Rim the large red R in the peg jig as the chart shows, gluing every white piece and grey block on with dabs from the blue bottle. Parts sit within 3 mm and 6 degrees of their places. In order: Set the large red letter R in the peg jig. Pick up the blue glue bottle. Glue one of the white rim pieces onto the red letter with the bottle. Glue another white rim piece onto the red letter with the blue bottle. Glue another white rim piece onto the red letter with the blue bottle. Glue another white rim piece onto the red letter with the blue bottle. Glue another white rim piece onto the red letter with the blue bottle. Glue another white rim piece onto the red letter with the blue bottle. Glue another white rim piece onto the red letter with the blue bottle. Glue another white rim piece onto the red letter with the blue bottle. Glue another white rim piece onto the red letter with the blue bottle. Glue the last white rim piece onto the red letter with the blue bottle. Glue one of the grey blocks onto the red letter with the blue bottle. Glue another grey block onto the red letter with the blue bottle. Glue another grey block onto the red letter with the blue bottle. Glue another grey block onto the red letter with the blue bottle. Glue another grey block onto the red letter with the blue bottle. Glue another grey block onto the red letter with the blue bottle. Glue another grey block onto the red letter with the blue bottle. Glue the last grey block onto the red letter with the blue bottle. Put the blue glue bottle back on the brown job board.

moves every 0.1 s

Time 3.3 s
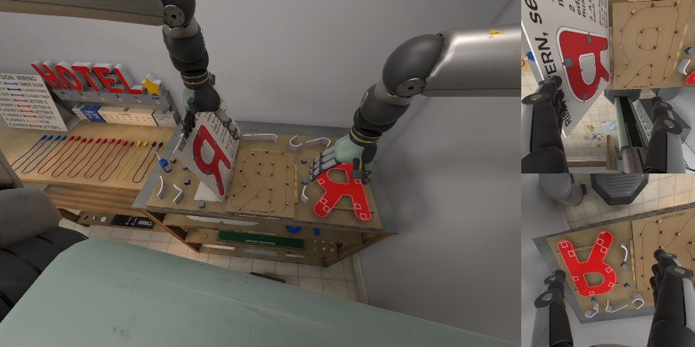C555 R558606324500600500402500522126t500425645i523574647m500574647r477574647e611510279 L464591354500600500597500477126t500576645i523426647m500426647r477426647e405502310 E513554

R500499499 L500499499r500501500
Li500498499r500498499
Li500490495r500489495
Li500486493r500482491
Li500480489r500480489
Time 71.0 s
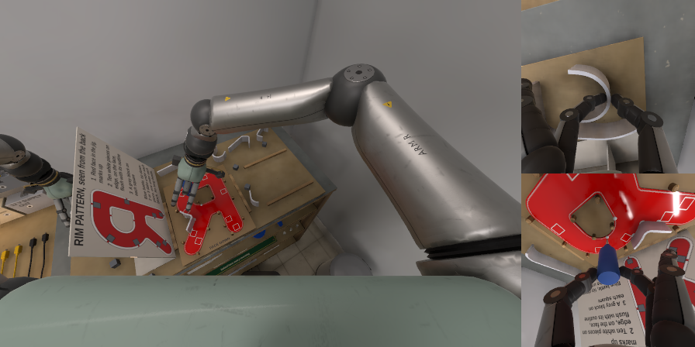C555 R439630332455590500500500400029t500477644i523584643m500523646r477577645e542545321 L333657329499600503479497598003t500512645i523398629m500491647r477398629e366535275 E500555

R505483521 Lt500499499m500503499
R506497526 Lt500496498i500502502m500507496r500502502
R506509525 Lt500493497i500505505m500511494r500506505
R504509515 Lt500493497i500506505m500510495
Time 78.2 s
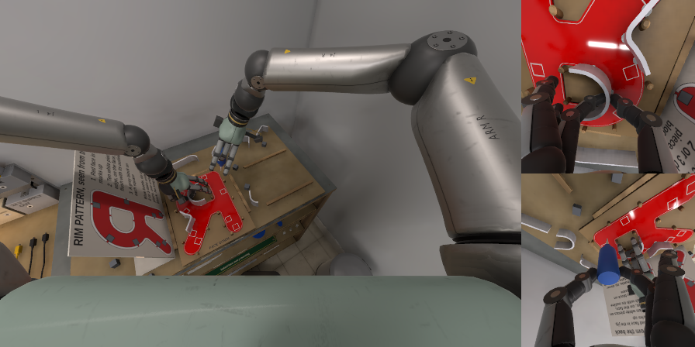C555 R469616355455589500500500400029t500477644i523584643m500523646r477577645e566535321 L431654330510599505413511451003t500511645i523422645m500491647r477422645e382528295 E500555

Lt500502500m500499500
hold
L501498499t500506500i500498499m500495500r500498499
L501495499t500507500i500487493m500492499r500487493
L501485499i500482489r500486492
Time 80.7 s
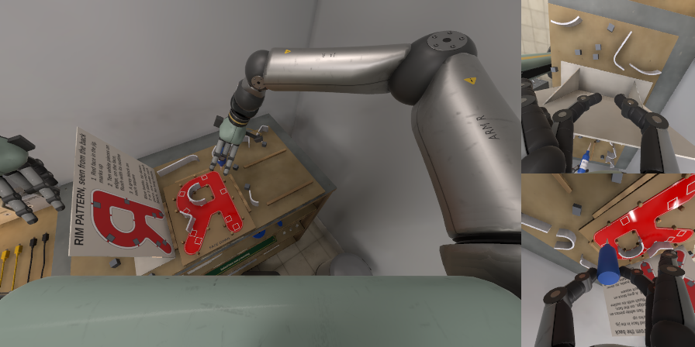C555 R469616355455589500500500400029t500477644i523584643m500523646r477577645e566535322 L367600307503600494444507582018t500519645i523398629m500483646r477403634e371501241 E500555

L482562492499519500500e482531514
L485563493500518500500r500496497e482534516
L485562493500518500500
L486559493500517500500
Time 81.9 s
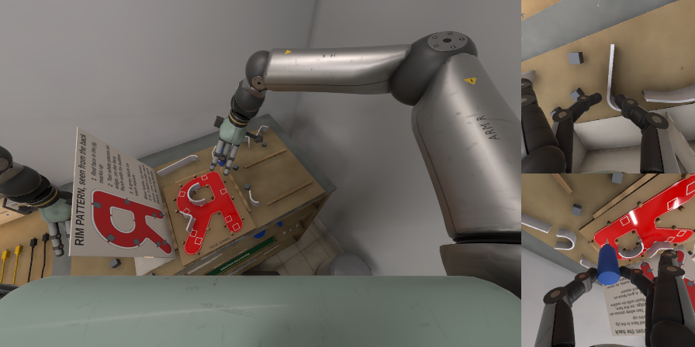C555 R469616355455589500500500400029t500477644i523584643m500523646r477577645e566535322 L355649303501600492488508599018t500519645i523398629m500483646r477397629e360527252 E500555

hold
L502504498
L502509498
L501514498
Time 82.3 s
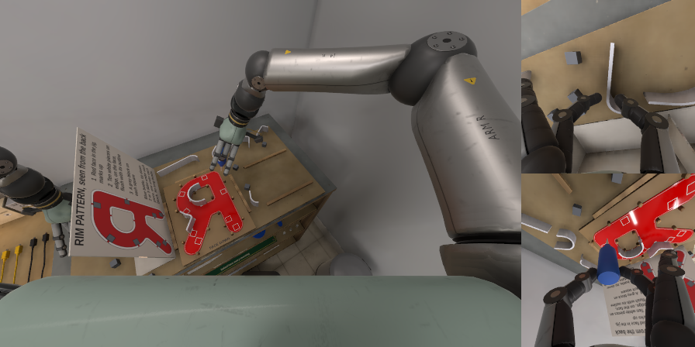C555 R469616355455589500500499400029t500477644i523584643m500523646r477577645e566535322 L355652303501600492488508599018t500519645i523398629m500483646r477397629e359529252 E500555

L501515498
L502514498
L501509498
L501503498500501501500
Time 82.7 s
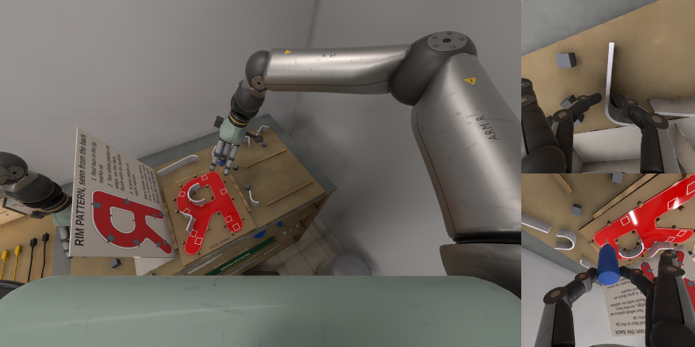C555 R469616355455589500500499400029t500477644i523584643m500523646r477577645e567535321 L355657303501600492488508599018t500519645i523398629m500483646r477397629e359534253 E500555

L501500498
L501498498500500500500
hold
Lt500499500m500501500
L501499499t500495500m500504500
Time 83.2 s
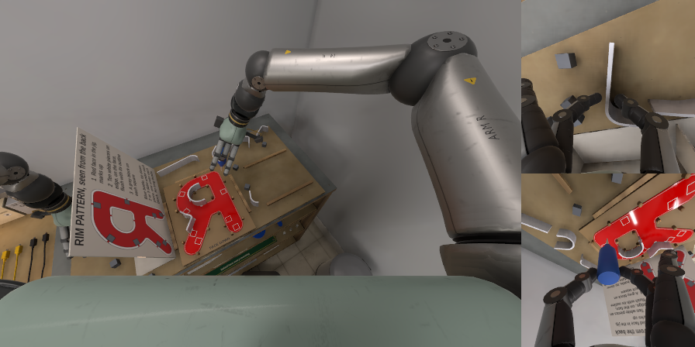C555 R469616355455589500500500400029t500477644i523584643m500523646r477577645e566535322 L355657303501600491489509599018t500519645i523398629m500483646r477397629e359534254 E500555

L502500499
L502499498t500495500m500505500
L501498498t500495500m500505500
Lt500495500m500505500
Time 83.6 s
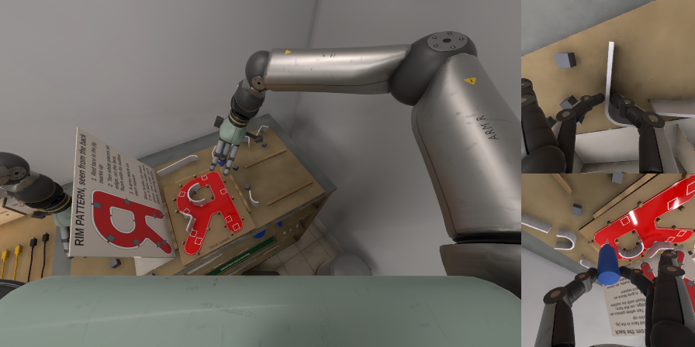C555 R469616355455589500500499400029t500477644i523584643m500523646r477577645e566535322 L355658303501600491489509599008t500513645i523398629m500488646r477397629e359534254 E500555

Lt500495500m500505500
L501498498t500495500m500505500
Lt500499499m500502499
Lt500496498i500503502m500507496r500504503
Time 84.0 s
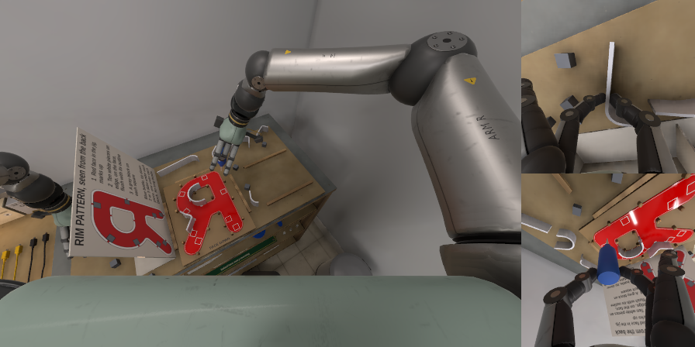C555 R469616355455589500500499400029t500477644i523584643m500523646r477577645e566535322 L355658303501600491489509599002t500510645i523398629m500491647r477397629e359534254 E500555

L501497498t500495497i500506505m500510495r500506505
L501487498i500506505r500506505
L501475498t500494497i500506505r500506505
L501464499i500506505r500506505
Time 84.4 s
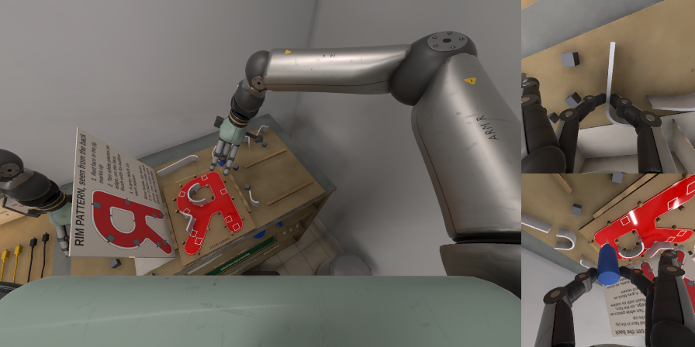C555 R469616355455589500500499400029t500477644i523584643m500523646r477577645e567535321 L355653303501600491489509599001t500510644i523404634m500492646r477403634e359530252 E500555

L501459498t500494498i500507505r500507505
L501463498i500507504r500507504
L501472498i500506504r500507504
L500485499i500507504r500507504
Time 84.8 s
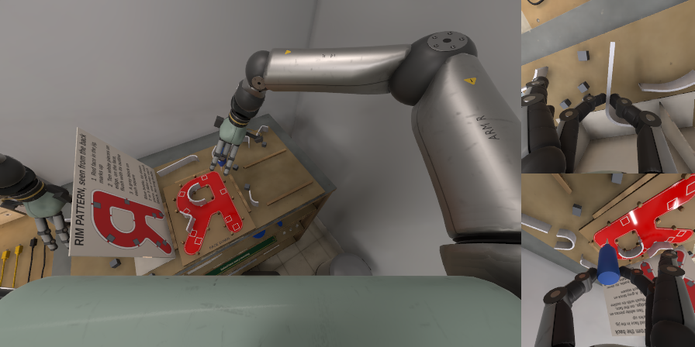C555 R469616355455589500500499400029t500477644i523584643m500523646r477577645e566535322 L355638303501600492489508599001t500510645i523412640m500492646r477412640e362520249 E500555

L500495499i500507504r500507504
Li500505502r500507504
Li500504502r500506503
Li500503501r500505502
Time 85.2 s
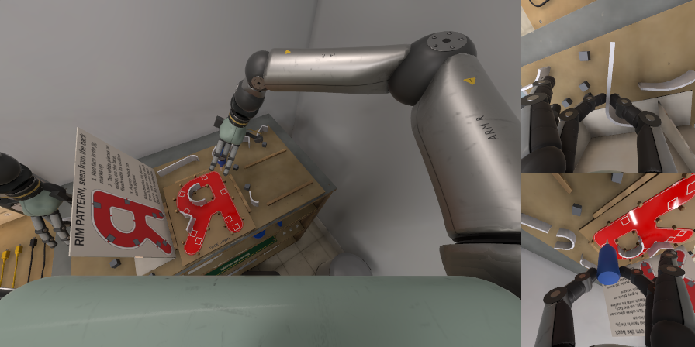C555 R469616355455589500500499400029t500477644i523584643m500523646r477577645e566535322 L355637303501600491489509599001t500510645i523419643m500492646r477419644e362519249 E500555

Li500504502
hold
hold
L498507500500510500500
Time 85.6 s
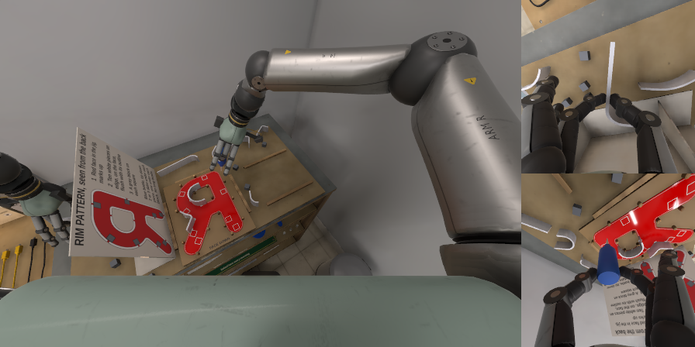C555 R469616355455589500500500400029t500477644i523584643m500523646r477577645e566535322 L355637303501600491491509599000t500510645i523422645m500492646r477423645e362519249 E500555

L495516502501520500500
L494524503501524500500
L493527503501524500500
L496526500500516500500
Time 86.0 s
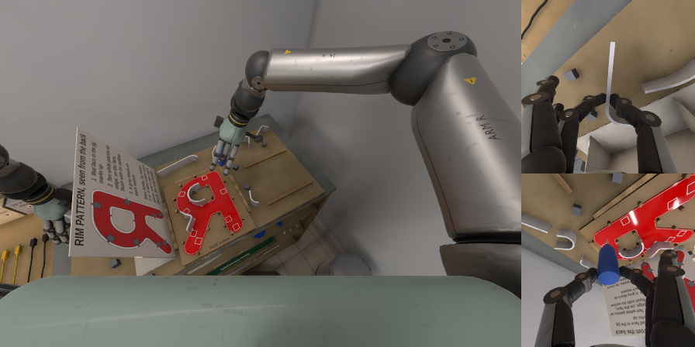C555 R469616355455589500500499400029t500477644i523584643m500523646r477577645e566535321 L352648304498600492525508597000t500510645i523422645m500492646r477423645e361524254 E500555

L499522499501507500500
L501517499501502500500
L501514499
L501510499
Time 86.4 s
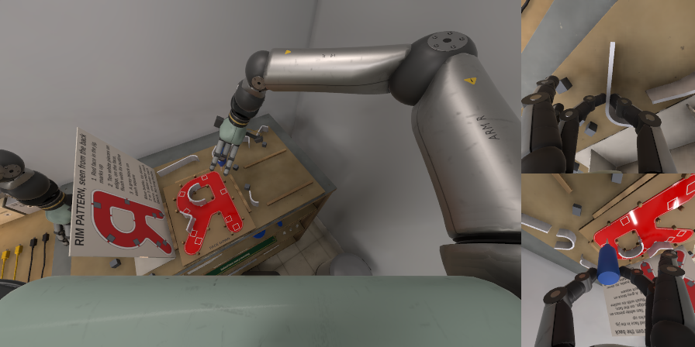C555 R469616355455589500500500400029t500477644i523584643m500523646r477577645e566535322 L351656305498600493528507596000t500510645i523422645m500492646r477423645e360530256 E500555

L502506499
hold
L501499498
hold
hold
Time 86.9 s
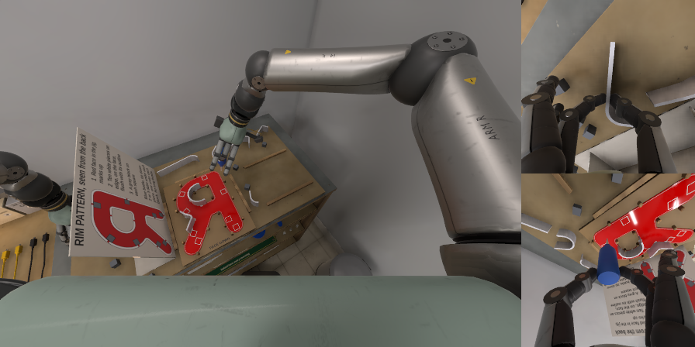C555 R469616355455589500500500400029t500477644i523584643m500523646r477577645e566535322 L351658305498600493528507596000t500510645i523422645m500492646r477423645e360531257 E500555

hold
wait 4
L501499498t500497499m500505499
Lt500501500m500501500
Lm500499500
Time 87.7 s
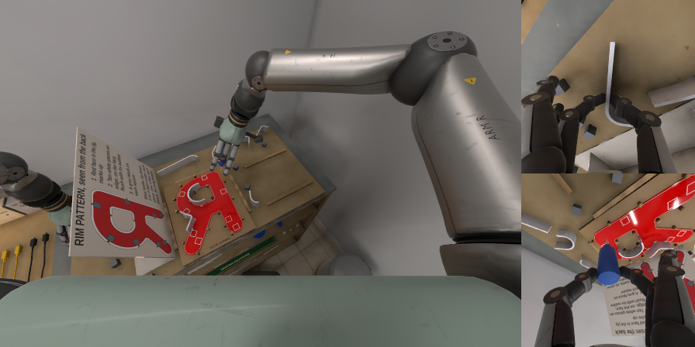C555 R469616355455589500500499400029t500477644i523584643m500523646r477577645e566535322 L351658304498600493528507596002t500510645i523422645m500491647r477423645e360531256 E500555

Lt500501500
Lt500501500m500499500
Lt500501500m500499500
Lt500505500i500498499m500495500r500498499
L501495498t500506500i500487493m500495500r500488494
L501486498i500486492r500483491
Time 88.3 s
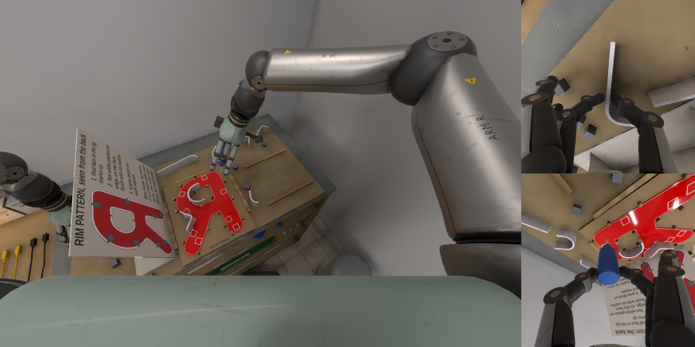C555 R469616355455589500500499400029t500477644i523584643m500523646r477577645e566535321 L351657304498600493528507596010t500515645i523419644m500487647r477420644e360531256 E500555

L501475498i500486492r500486492
L502466498i500487491m500499500r500487491
L503461494500501500500i500489492m500499500r500490492
L507463481500505500500i500492494
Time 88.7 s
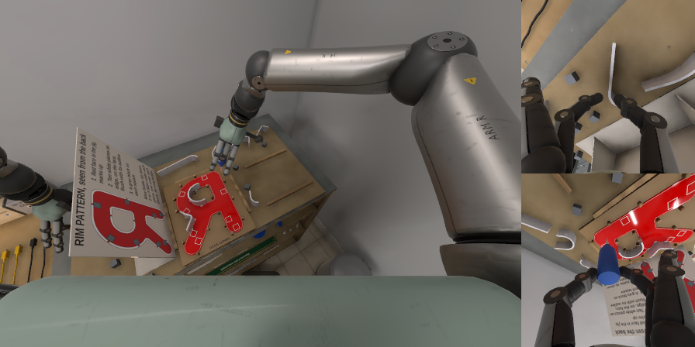C555 R469616355455589500500499400029t500477644i523584643m500523646r477577645e567535321 L352644304498600493528507596015t500518645i523402633m500485647r477402633e362521252 E500555

L512469466499509500500r500496496
L516477453499512500500r500498498
L519484445500514500500i500498498
L520488442500515500500
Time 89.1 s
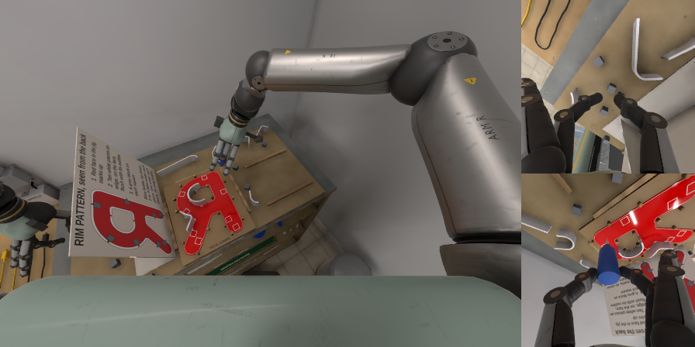C555 R469616355455589500500499400029t500477644i523584643m500523646r477577645e566535322 L358634286496600494545507589016t500518645i523399631m500484647r477398629e368505239 E500555

L520488442499515500500
L520489443499515500500
L520490448499513500500
L516492459499510500500
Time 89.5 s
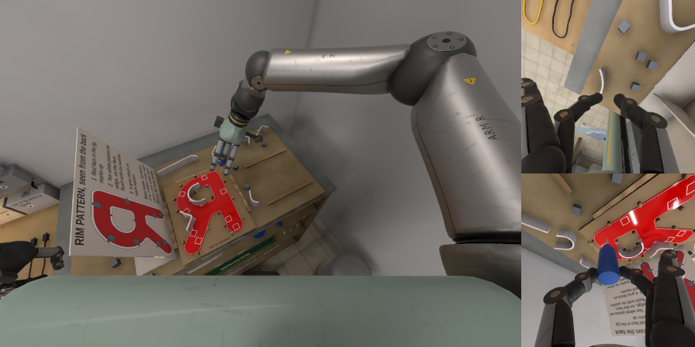C555 R469616355455589500500499400029t500477644i523584643m500523646r477577645e566535322 L366630262494600494563508577016t500518645i523399631m500484647r477398629e378493227 E500555

L510494472499507500500
L505497485499504500500e507494498
hold
hold
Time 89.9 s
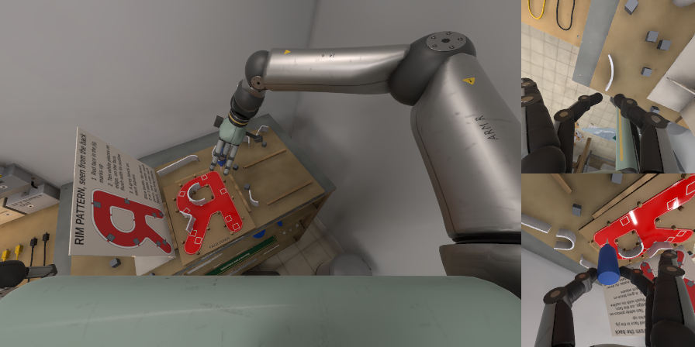C555 R469616355455589500500499400029t500477644i523584643m500523646r477577645e566535322 L368628254494600494568509572016t500518645i523399631m500484647r477398629e382489224 E500555

hold
L501498499
R502493498e498496500 L501493498e499495501
R502485499e498488500 L501486499e499487501
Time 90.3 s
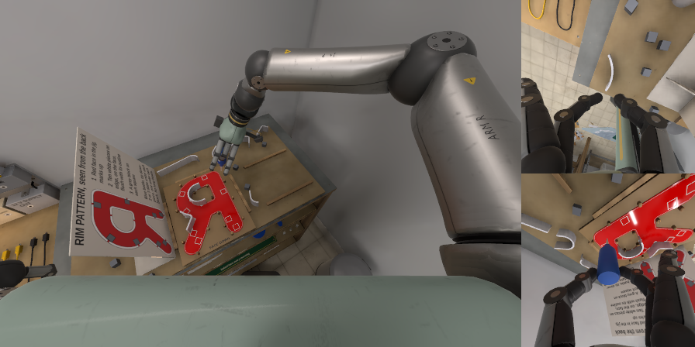C555 R469616355455589500500499400029t500477644i523584643m500523646r477577645e566535322 L368628254494600493568509572016t500518645i523399631m500484647r477398629e383489223 E500555

R501478499e498481500 L501479499e500481501
R501475499e498479500 L501475499e502478500
R501475498e498479500 L501475499e502478499
R501480499e498481500 L501480499e498482501
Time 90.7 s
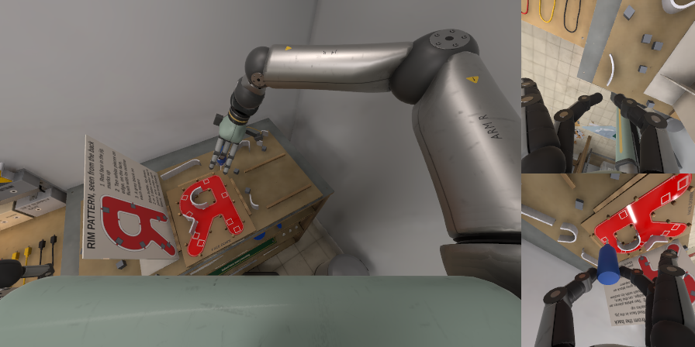C555 R469614355455589500500500400029t500477644i523584643m500523646r477577645e566534322 L368626254494600494568509572016t500518645i523399631m500484647r477398629e384488223 E500555

R501487499e497485501 L501488499e493487504
Le494495504
hold
hold
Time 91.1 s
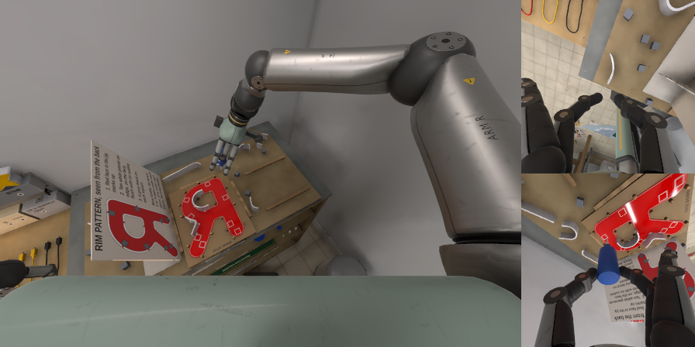C555 R469616355455589500500499400029t500477644i523584643m500523646r477577645e566535322 L368628255494600493568509572016t500518645i523399631m500484647r477398629e382489224 E500555

hold
L502498498
hold
R503499499 L501499500 B500500501
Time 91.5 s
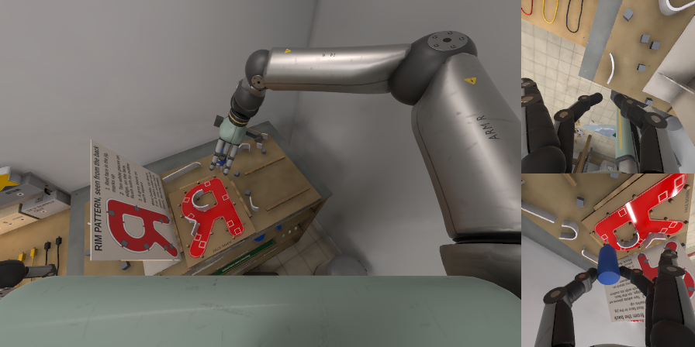C555 R469615355455589500500500400029t500477644i523584643m500523646r477577645e566535322 L368628254494600493568509572016t500518645i523399631m500484647r477398629e382489224 E500555

R504499500 L501499502501501500500 B500500503
R505499500500501500500 L502499504 B500500505
R507499500500502500500 L503499504500501500500 B500500506
R509499500 L504499505500502500500 B500500507
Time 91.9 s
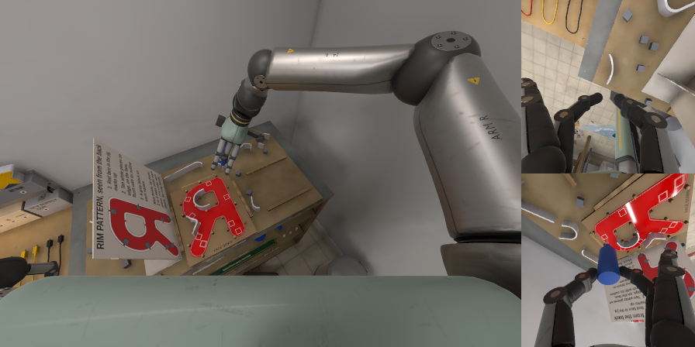C555 R471615356455589500498499400029t500477644i523584643m500523646r477577645e568535322 L369628256494600494569509572016t500518645i523399631m500484647r477398629e382489224 E500555

R511499500500502500500 L504499507500502500500 B500500509
R512499501500502500500 L504499509500502500500 B500500511
R512499501500502500500 L504499510500502500500 B500500512
R514499501500503500500 L504499511500503500500 B500500513
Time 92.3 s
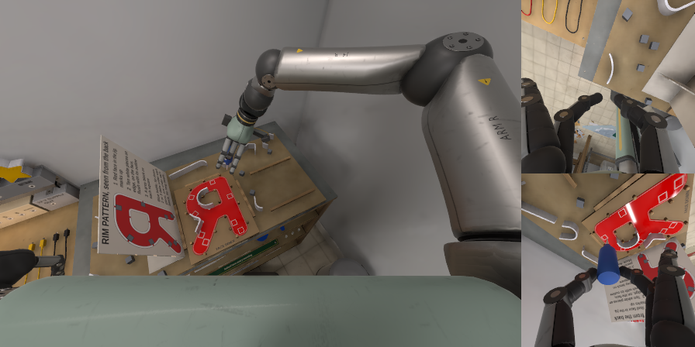C555 R475616357455590501495499400029t500477644i523584643m500523646r477577645e572535321 L370628260494600494571509569016t500518645i523399631m500484647r477398629e381490227 E500555

R515499501500503500500 L505499512500503500500 B500500514
R517498502500503500500 L506499513500503500500 B500500516
R517498501500503500500 L507499514500503500500 B500500517
R519499501500504500500 L507499515500504500500 B500500519
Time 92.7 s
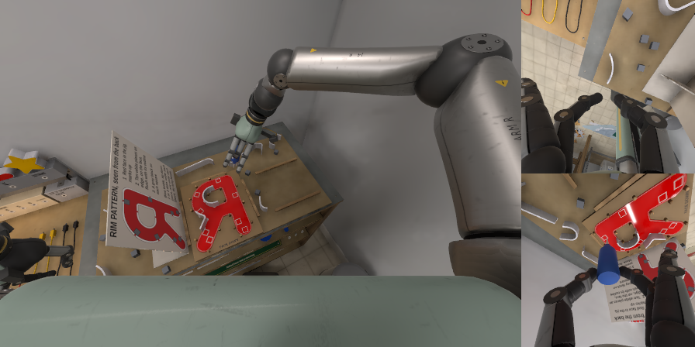C555 R482615358456590503491499400029t500477644i523584643m500523646r477577645e578535320 L372628267494600494575509566016t500518645i523399631m500484647r477398629e379491230 E500555

R519499501500504500500 L507499516500504500500 B500500519
R520499501500504500500 L508499516500504500500 B500500520
R522499501500504500500 L509499517501504500500 B500500521
R523499500500504500500 L510499518501505500500 B500500522
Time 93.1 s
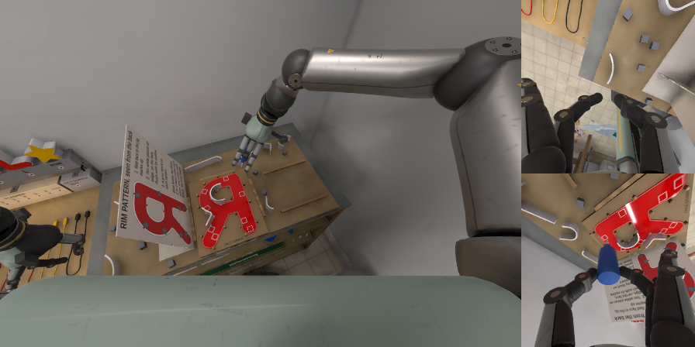C555 R490616358456590506484499401029t500477644i523584643m500523646r477577645e585536318 L375628274493600495579509561016t500518645i523399631m500484647r477398629e377493235 E500555

R523499500500504500500 L510499518500505500500 B500500522
R523499500500505500500e518496493 L511499518500504500500 B500500523
R524499500500505500500e519496492 L511500519500504500500 B500500524
R524499499500504500500 L511500519500505500500 B500500523
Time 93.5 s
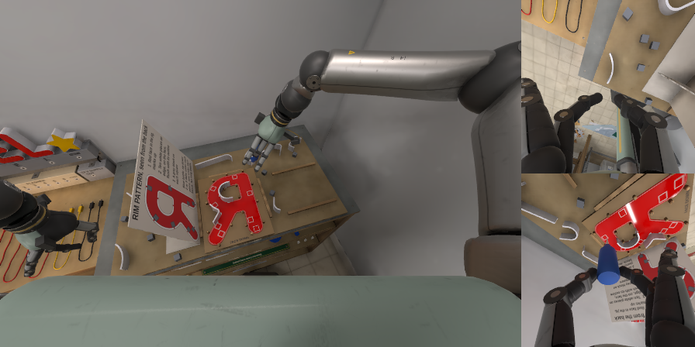C555 R500616359456589509477499403029t500477644i523584643m500523646r477577645e594535315 L379628283493600495583508556016t500518645i523399631m500484647r477398629e374496241 E500555

R525499498500505500500 L512499519500505500500 B500500524
R525498498500505500500 L513499519501505500500 B500500524
R525499497500505500500 L513499518501505500500 B500500524
R525499497500505500500 L513499519500505500500 B500500525
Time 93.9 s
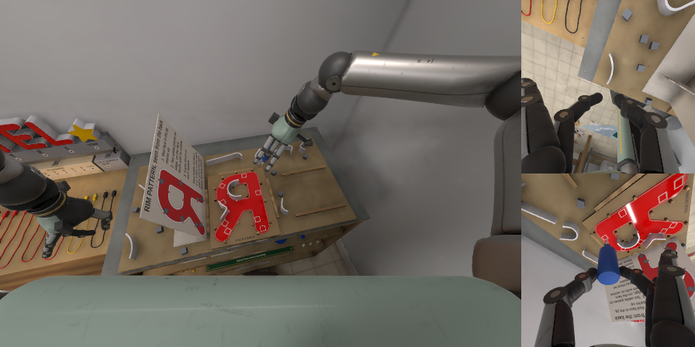C555 R510616358457589513470499405029t500477644i523584643m500523646r477577645e603536311 L385628292493600496587508549016t500518645i523399631m500484647r477398629e373499248 E500555

R525499497500504500500 L513499518500505500500 B500500524
R524499497500504500500 L514499517500505500500 B500500524
R524499496500505500500 L514499517500505500500 B500500524
R523499496500505500500 L514499517500505500500 B500500523
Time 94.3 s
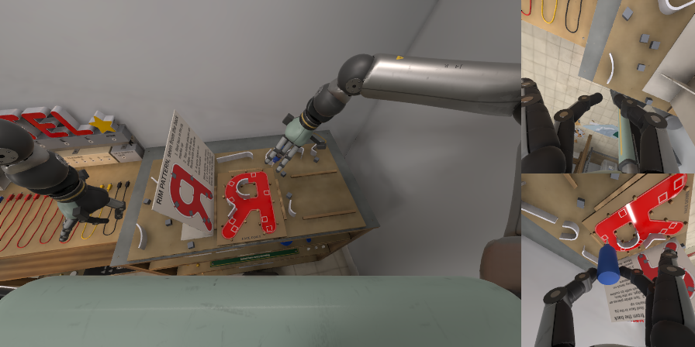C555 R520616357458589516464499407029t500477644i523584643m500523646r477577645e611536305 L390628300492600496590509543016t500518645i523399631m500484647r477398629e373501256 E500555

R523499495500505500500 L514499516501504500500 B500500522
R523499495500504500500 L514499515501504500500 B500500522
R522499495500504499500e514497488 L514499515500505500500 B500500522
R521499494500504499500 L513499514500504500500 B500500521
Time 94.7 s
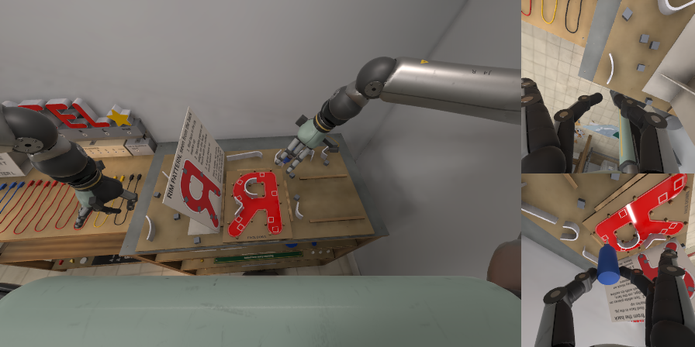C555 R530616356459589518457499410029t500477644i523584643m500523646r477577645e618537300 L396628307492600497593509536016t500518645i523399631m500484647r477398629e376501265 E500555

R519499495500504500500 L512499513500504500500 B500500520
R518500494500504500500 L512499512500504500500 B500500519
R517499494500504500500 L512499511501504500500 B500500518
R517499494500503500500 L512499510501503500500 B500500517
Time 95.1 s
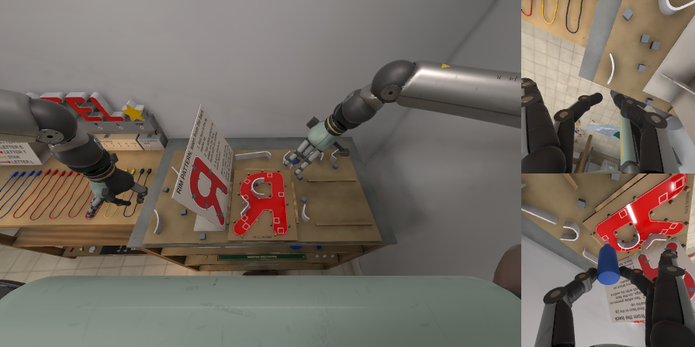C555 R538616354460589521452499412029t500477644i523584643m500523646r477577645e623537294 L401628313492600497595509531016t500518645i523399631m500484647r477398629e380501271 E500555

R515499495500503500500 L511499509500503500500 B500500516
R513499495500503500500 L510500508500503500500 B500500514
R512499495500502500500 L509499508500503500500 B500500513
R511499496500502500500 L507499506500502500500 B500500511
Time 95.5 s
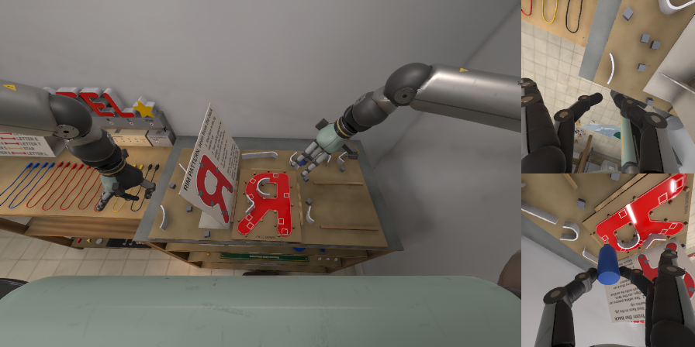C555 R543616352461589522448499414029t500477644i523584643m500523646r477577645e627538290 L405628317491600498596509527016t500518645i523399631m500484647r477398629e383500276 E500555

R510499496500502500500 L507499505 B500500510
R508499496500502500500 L506500504500501500500 B500500509
R507499496 L505499504500502500500 B500500507
R505499497500501500500 L504499502 B500500506
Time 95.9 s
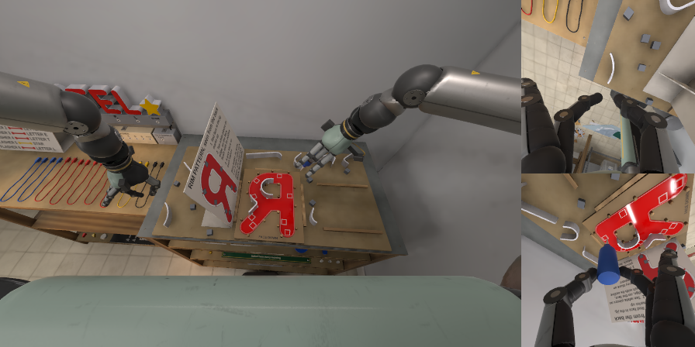C555 R547616351462589523446499416029t500477644i523584643m500523646r477577645e629539287 L408628320491600498597509524016t500518645i523399631m500484647r477398629e385500279 E500555

R504499497 L503499501501501500500 B500500504
B500500503
R501499498
L500500499
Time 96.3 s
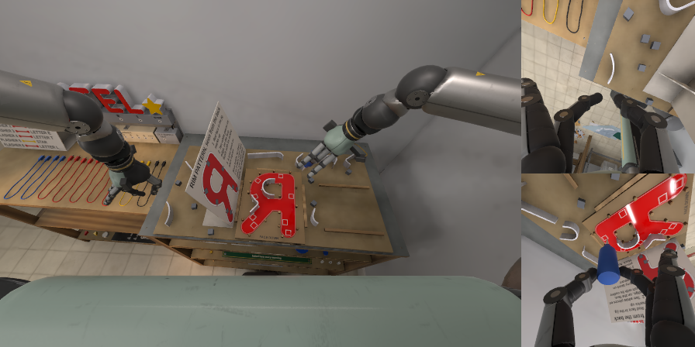C555 R548616350462589523446499416029t500477644i523584643m500523646r477577645e630539286 L409628321491600498597509524016t500518645i523399631m500484647r477398629e385500280 E500555

R500499499
hold
hold
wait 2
L498499499
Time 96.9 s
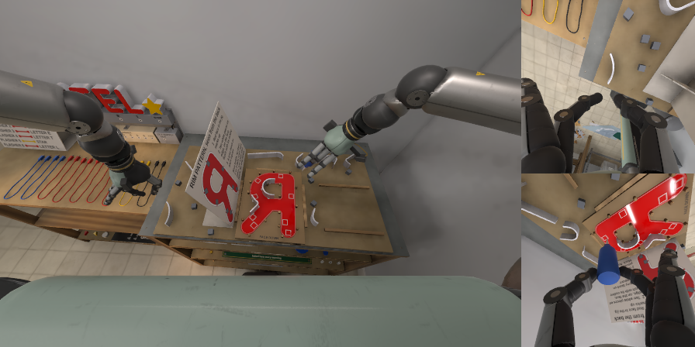C555 R548616350462589523446499416029t500477644i523584643m500523646r477577645e630539286 L409628321491600498597509524016t500518645i523399631m500484647r477398629e385500280 E500555

L495497499501499500500
L491496499501497501500
L487495498502496501500
L483494498502495501500
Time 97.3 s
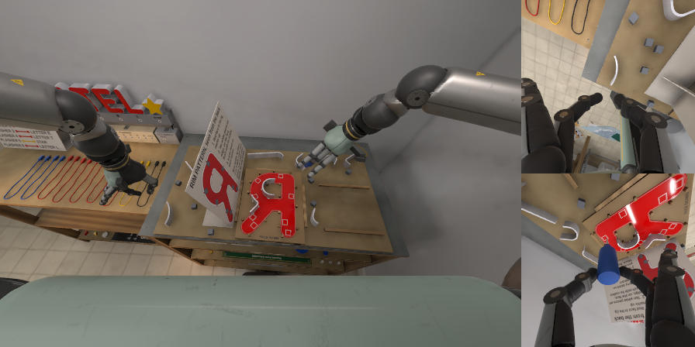C555 R548616350462589523446499416029t500477644i523584643m500523646r477577645e630539286 L405627321491600500596509527016t500518645i523399631m500484647r477398629e384500277 E500555

L481493498503495501500
L478492497503494501500
L476492495503493501500
L475493494503492501500
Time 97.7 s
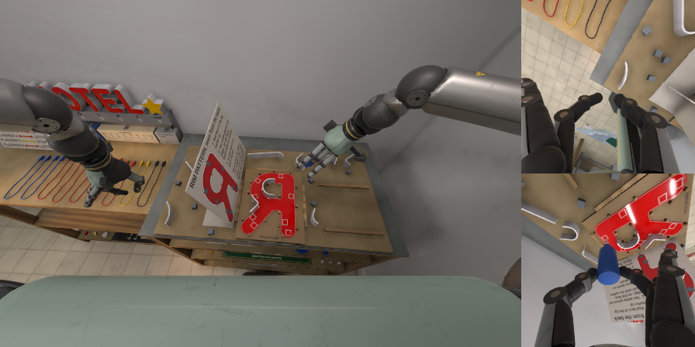C555 R548616350462589523446499416029t500477644i523584643m500523646r477577645e630539286 L396624320489599503593509536016t500518645i523399631m500484647r477398629e379500269 E500555

L474493492503491501500
L473494490503491501500
L473496488503490500500
L475498486503490500500e485510475
